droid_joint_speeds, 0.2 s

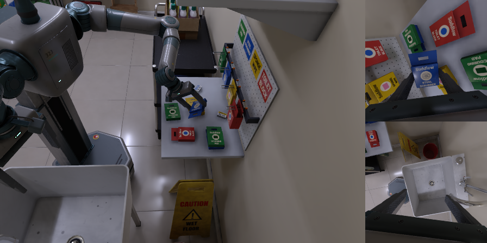R joints 2 114 21 118 -58 97 -146, 387 -463 405, 0 0 -100, 0 -100 0, 128. L joints 80 31 -94 110 38 -91 -3, 705 162 113, 62 21 -75, -77 -2 -64, 78. Torso joints 767. Base. Camera 803 -638 974, -13 61 -78, 96 28 7

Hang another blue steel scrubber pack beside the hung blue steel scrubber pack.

[0.00, 0.00, 0.00, 0.00, 0.00, 0.00, 0.00, 0.00, -0.32, 0.10, 0.24, 0.17, -0.67, -0.25, 1.21, 0.41, 0.000, 0.000, 0.000, 0.00]
